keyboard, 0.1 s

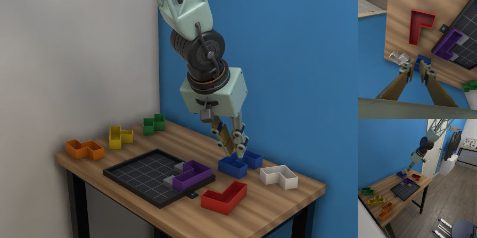R 137 498 1047, 30 86 40, -87 8 48, 19. Camera 607, 0 37 93, 100 0 0

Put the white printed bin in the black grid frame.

> d3 r1 w1 q1
